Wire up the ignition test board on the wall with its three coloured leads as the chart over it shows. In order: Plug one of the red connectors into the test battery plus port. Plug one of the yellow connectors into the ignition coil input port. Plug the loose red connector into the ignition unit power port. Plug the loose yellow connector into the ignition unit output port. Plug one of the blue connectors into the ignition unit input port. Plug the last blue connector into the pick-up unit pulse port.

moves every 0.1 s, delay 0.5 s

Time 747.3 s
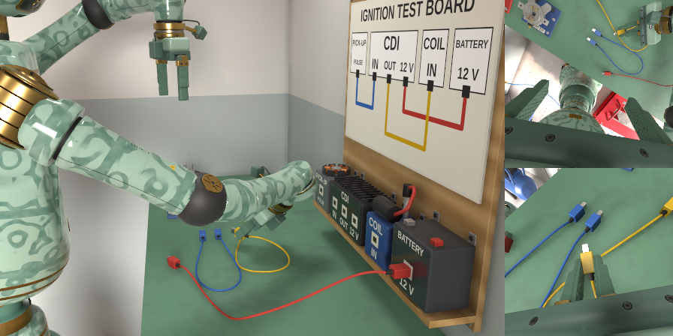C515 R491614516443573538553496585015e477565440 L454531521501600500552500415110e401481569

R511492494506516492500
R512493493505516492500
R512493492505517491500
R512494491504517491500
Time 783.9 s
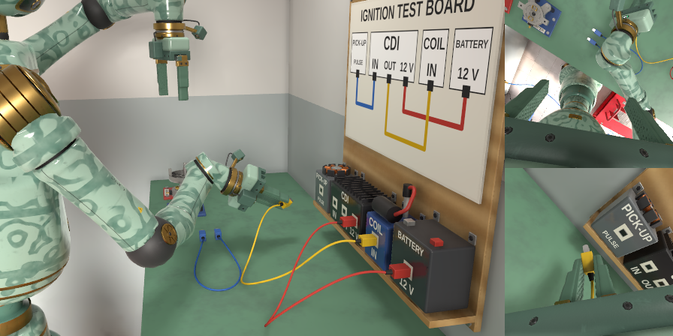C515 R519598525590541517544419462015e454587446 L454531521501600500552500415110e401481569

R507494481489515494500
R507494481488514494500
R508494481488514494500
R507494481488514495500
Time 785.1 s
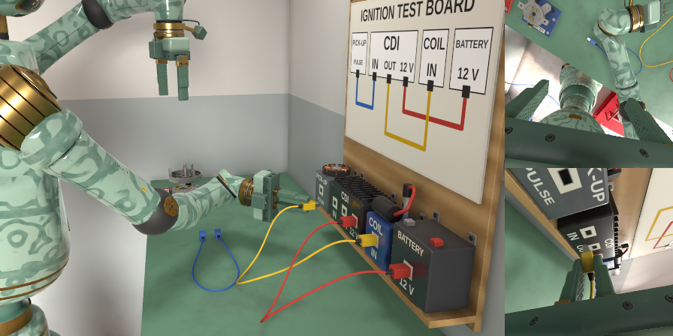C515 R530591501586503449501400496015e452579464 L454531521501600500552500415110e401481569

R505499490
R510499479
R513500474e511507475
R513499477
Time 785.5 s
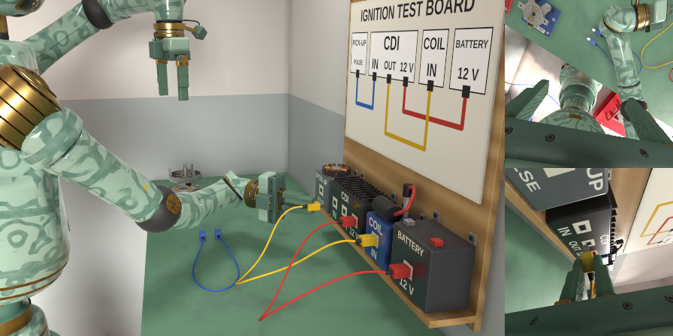C515 R532590497584500446500400499015e453578463 L455531521501600500552500415110e401481569

R512499484
R510499492
R506499497
hold
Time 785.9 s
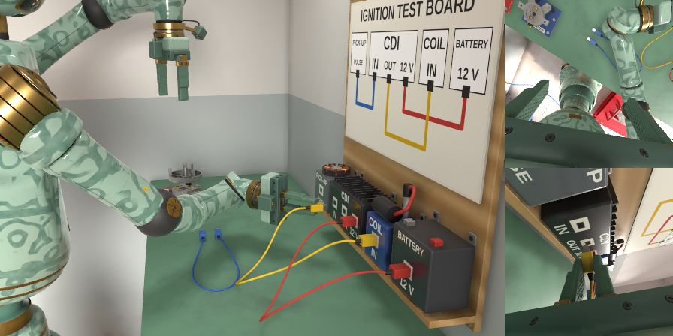C515 R534590493584501446500400499015e454580460 L454531521501600500552500415110e401481569

hold
hold
R500499501
R501499501499499500500
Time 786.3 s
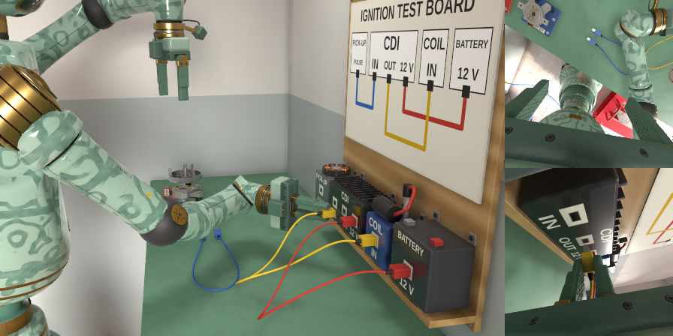C515 R539590487584500446500400499015e458580454 L454531521501600500552500415110e401481569

R503499501
R504500501
R505499501
R505499501
R506499501
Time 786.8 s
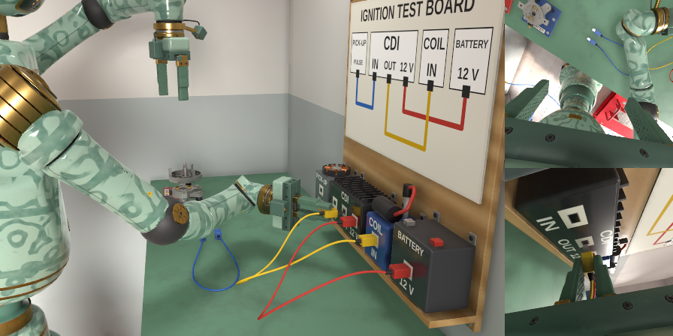C515 R540590486584500446500400500015e458580454 L454531521501600500552500415110e401481569

R507499501
R507499501
R507499501
R509499501
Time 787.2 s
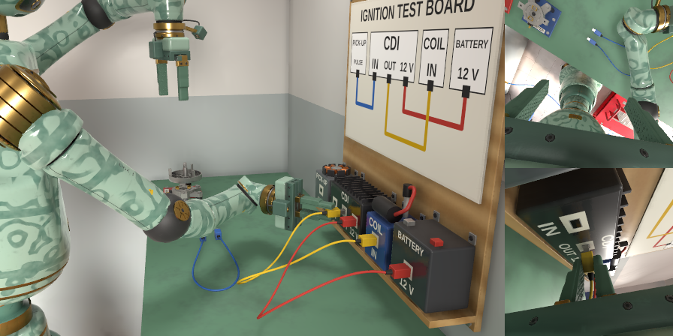C515 R542590487584500446500400500015e459579455 L454531521501600500552500415110e401481569

R511499501
R510499501
R501500500500499500500
hold
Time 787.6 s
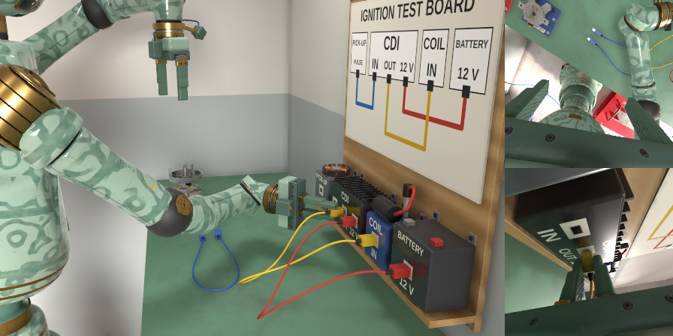C515 R543589487584500446500400501015e460577456 L454531521501600500552500415110e401481569

hold
hold
hold
hold
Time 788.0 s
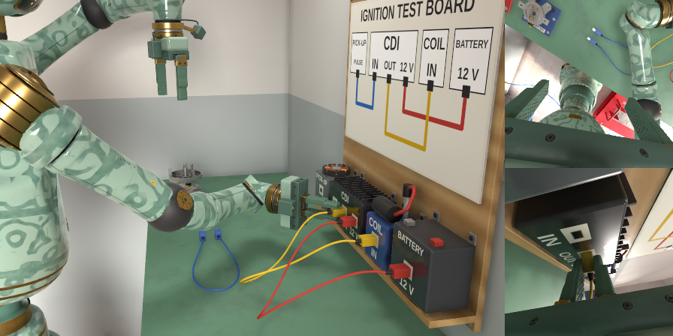C515 R545590488584500445500400501015e461575458 L454531520501600500552500415110e401481569

R499499500501499500500
R498499499
hold
hold
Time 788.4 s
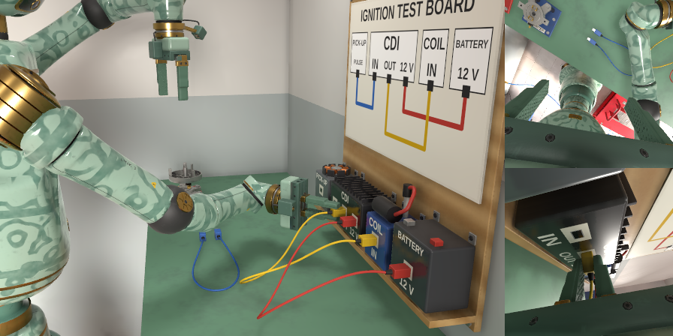C515 R545590488584500446500400501015e461576457 L454531521501600500552500415110e401481569

hold
hold
R499499500500500500500
hold
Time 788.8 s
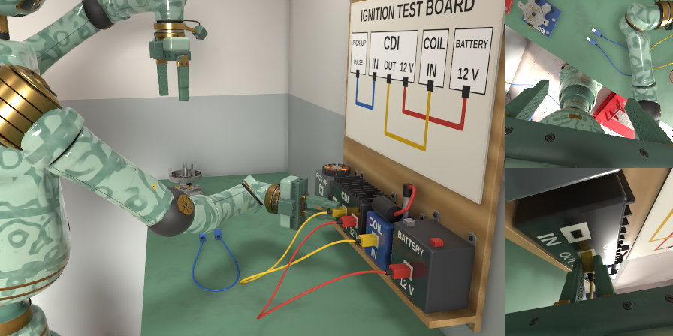C515 R545590488585500447500400500015e460577456 L455531521501600500552500415110e401481569

hold
hold
R499499499500500500513
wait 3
R496500502
R486499508
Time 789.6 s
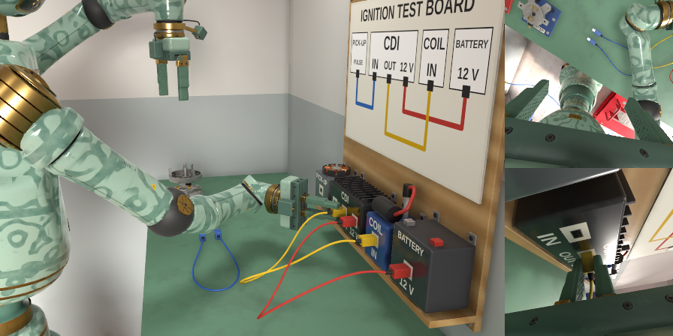C515 R545590488585500447500400500017e460577456 L455531521501600500552500415110e401481569

R479499512502498500500
R479497512506493501500
R484495509510489502500
R487492506512486504500
R488490503512486505500
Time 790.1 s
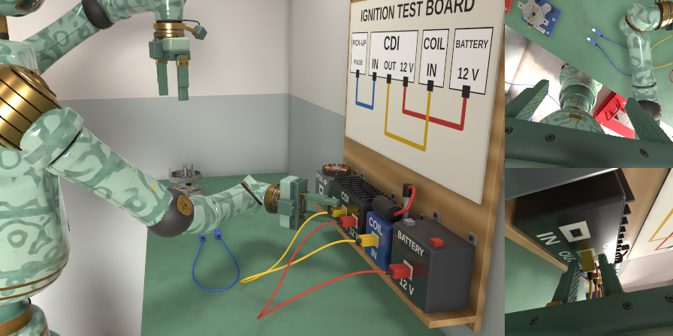C515 R544590488585500447500400500028e460577456 L455531521501600500552500415110e401481569

R490489501512486505500
R492488500512486505500
R494487498512486506500
R494486497511486507500e505502471
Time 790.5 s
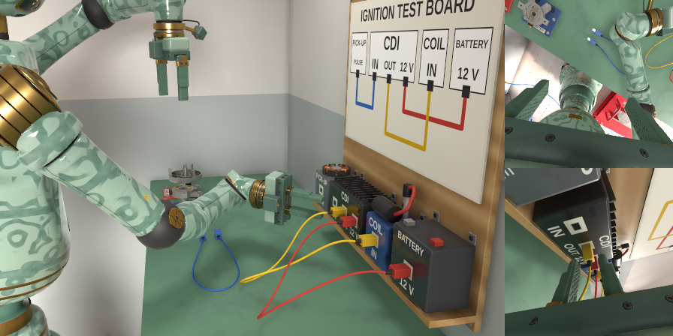C515 R536589492589506455503400492028e456583452 L454531521501600500552500415110e401481569

R494486496511486508500e506500472
R495486496510486508500
R495487496510486509500
R494487495509486509500
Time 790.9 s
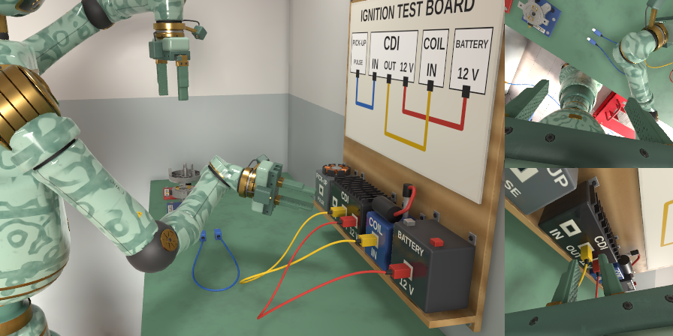C515 R532584493595520476514404476028e455588439 L454531521501600500552500415110e401481569

R493488494509486510500
R492490492508486510500
R492492491508485510500
R491494490507485511500e505490468
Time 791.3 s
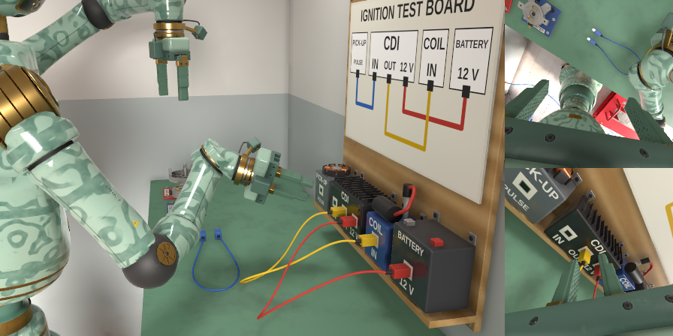C515 R529579492594533500531411466028e457588428 L454531521501600500552500415110e401481569

R490497489507486512500
R489501488506486512500
R489504488505486512500
R489506488505486513500
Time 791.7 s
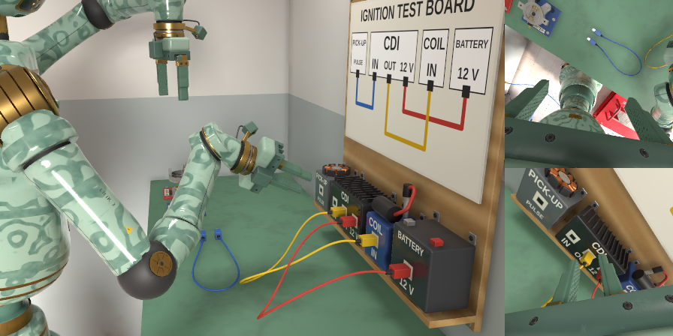C515 R527574489586544524550422463028e458587418 L454531521501600500552500415110e401481569

R489509488504486513500
R490510488503487512500
R492509489502491509500
R494507491501495505500
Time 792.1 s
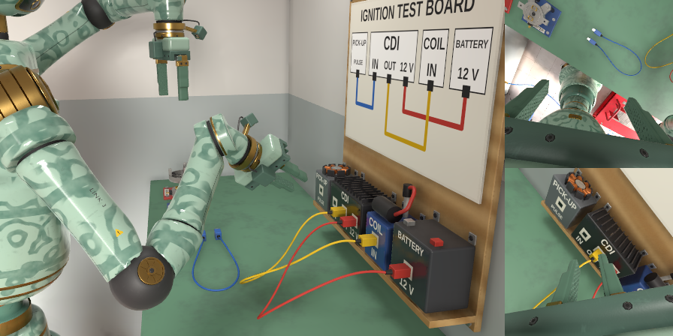C515 R522573485571554545569435469028e459583405 L454531521501600500552500415110e401481569

hold
hold
hold
B500502500
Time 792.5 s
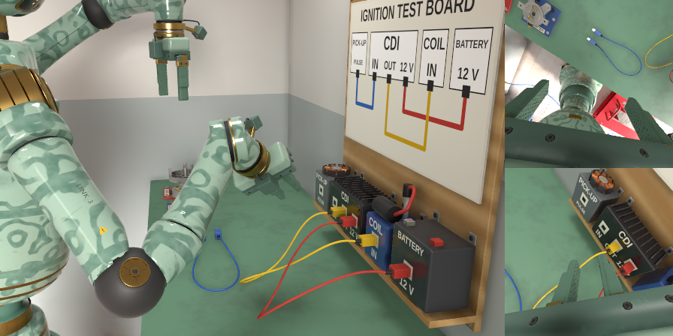C515 R518577480550562561585450481028e459577391 L454531521501600500552500415110e401481569

B502510500
B503524500
B505538500
B506549500
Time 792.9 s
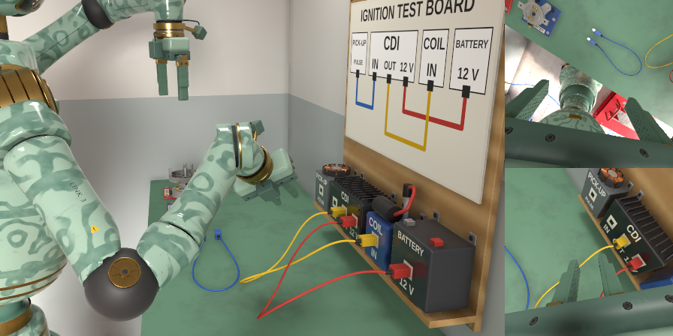C515 R516579478544563563588454484028e458576388 L454531521501600500552500415110e401481569

B507557500
B508562499
B508562499
B508560500
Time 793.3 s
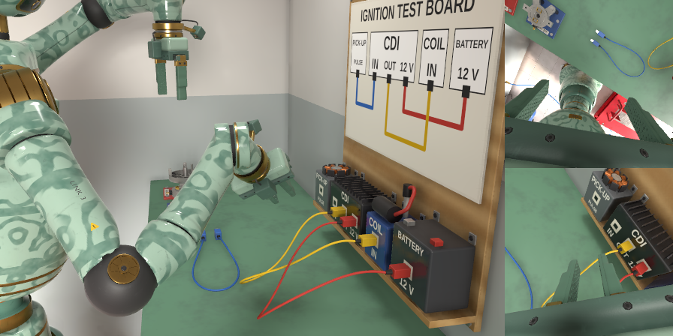C515 R514579483544563564588455484028e456576392 L452531526500600500552500415110e399481573

B507554500
B505544500
B504531500
B502517500
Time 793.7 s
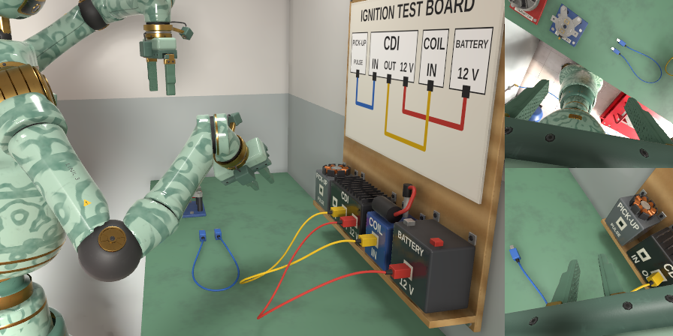C515 R504579505545563563588454484028e446576413 L442531549501600500552500415110e390481594

hold
hold
hold
hold
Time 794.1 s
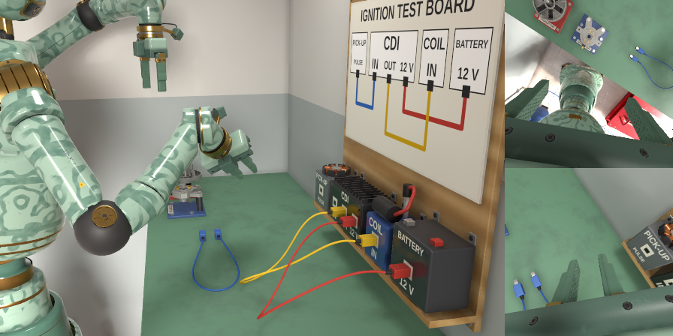C515 R495578525545563563587454484028e437576433 L433531568501600500552499415110e381481615

hold
hold
R499501499500499501500
R495510498501495505500
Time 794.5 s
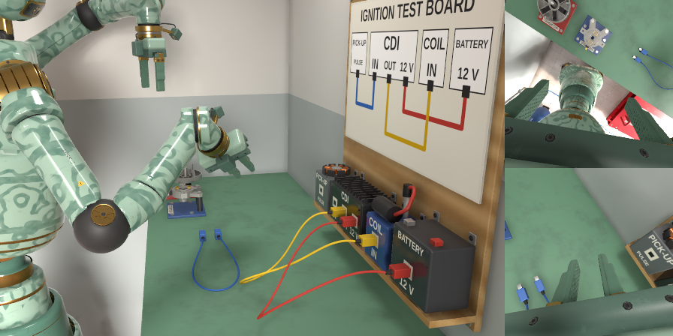C515 R494579527545563563588454484028e436576437 L433531570501600500552500415110e379481619

R491520496501490509500
R488526493501487511500
R487527492501486512500
R486527492501486513500
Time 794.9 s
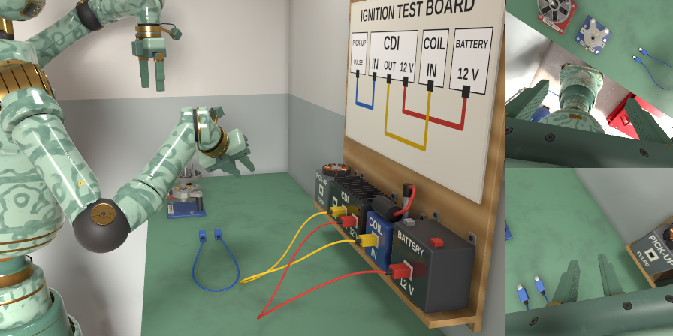C515 R494579527544563563588454484028e436576437 L432531570501600500552500415110e379481618

R486527492500486514500e501499499
R486527492499486513500
R487527492498486513500
R488526492497486513500
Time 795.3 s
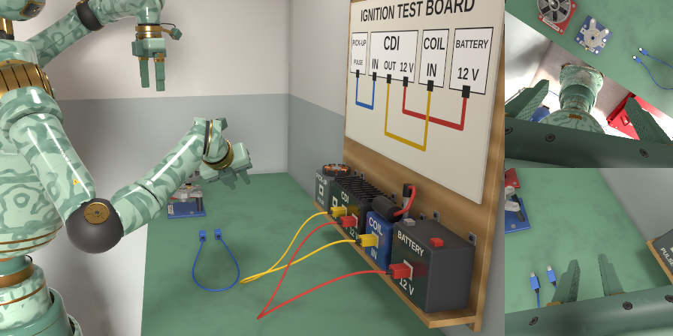C515 R491587525526567569594466497028e434575434 L433531570501600500552500415110e379481618

R488524492497488511500
R490520493498492507500
R493514495499496504500
R496508497499498502500
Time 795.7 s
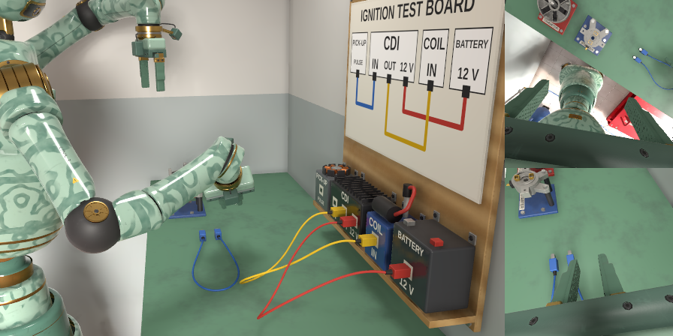C515 R485599522498570572597485517028e434574433 L433531570501600500552500415110e379481618

hold
hold
hold
R496504507500503500500
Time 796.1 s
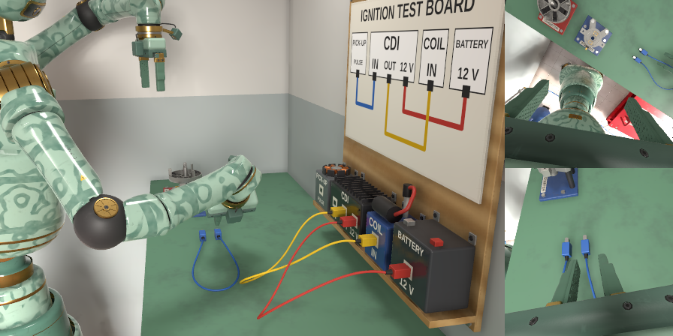C515 R481608518479570568595499531028e437573435 L433531570501600500552500415110e379481618

R493510515500507500500
R491515520500509499500
R492517520500509499500
R494517517500507500500
R496516514500504500500
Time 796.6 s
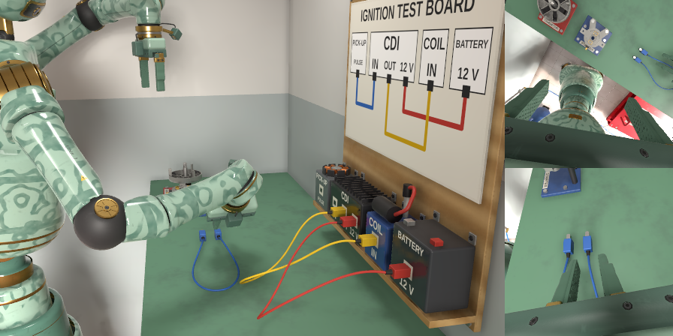C515 R480610518477571567595500532028e437574435 L433531570501600500552500415110e379481618

R497513510
R498509507
R499504504
hold
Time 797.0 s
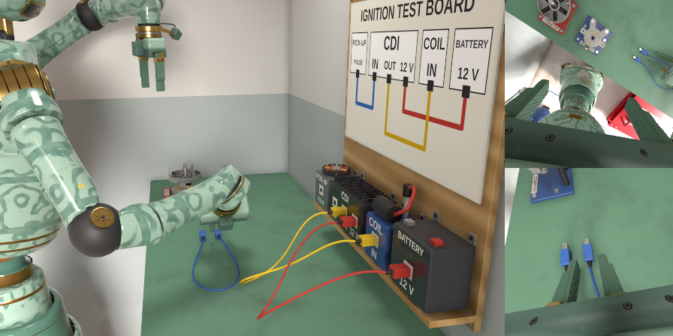C515 R477615525485571569598500522028e433579438 L432531570501600500552500415110e379481618

hold
R500500499500500500472
Re498502502
hold
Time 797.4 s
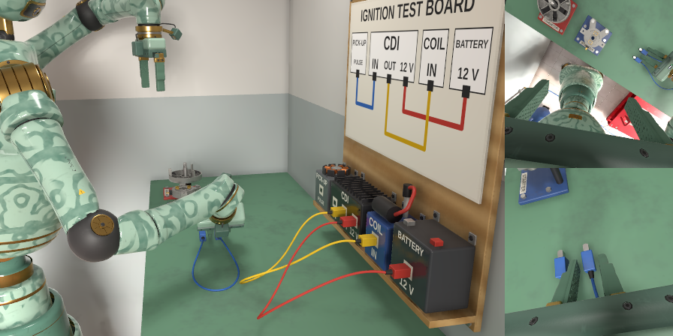C515 R476621530487571570598500519028e431582441 L433531570501600500552500415110e379481618

hold
hold
hold
R500488500
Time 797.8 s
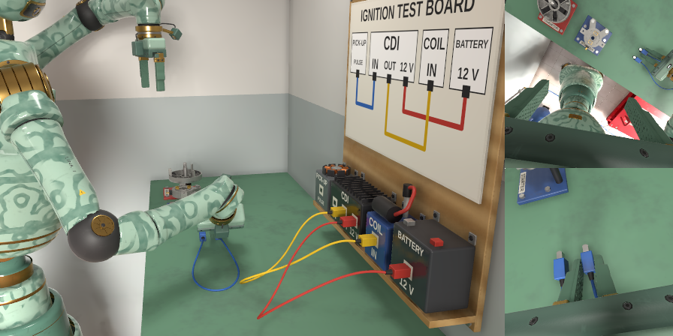C515 R476621530487571570598500518015e431582442 L432531570501600500552500415110e379481618

R500478500500502498500
R504476500500506494500
R507480500501510490500
R511483499502513487500
R513485498501514485500e483508495
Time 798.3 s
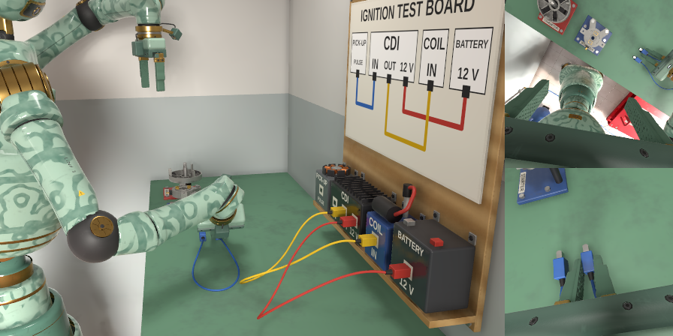C515 R476621530487571570598500518015e430583442 L433531570501600500552500415110e379481618

R515487498500514485500e483510500
R516488497499514486500e484511504
R517489496499514486500
R517490496498514486500
